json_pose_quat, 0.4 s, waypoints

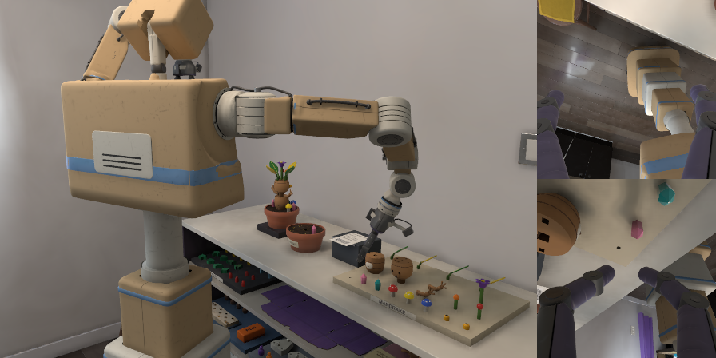R 325 -440 99, -4 41 -91, -99 -12 -1, 24, tips 0 -20 146, 0 20 147. L 403 243 505, 0 0 -100, 0 -100 0, 126, tips 0 75 146, 0 -74 147. Base. Camera -842 -809 565, 85 49 -20, 50 -87 -1
{"right": {"position": [0.325, -0.440, 0.099], "rotation": [0.142, -0.731, 0.649, 0.156], "gripper": 0.024, "thumb": [0.000, -0.020, 0.146], "index": [0.000, 0.020, 0.147]}, "left": {"position": [0.403, 0.243, 0.505], "rotation": [0.001, -1.000, 0.000, 0.001], "gripper": 0.126, "thumb": [0.000, 0.075, 0.146], "index": [0.000, -0.074, 0.147]}, "base": [0.000, 0.000, 0.000]}

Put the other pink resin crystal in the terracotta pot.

{"right": {"position": [0.316, -0.451, 0.067], "rotation": [0.138, -0.734, 0.646, 0.155], "index": [0.000, 0.021, 0.147]}, "left": {"position": [0.404, 0.244, 0.505]}}
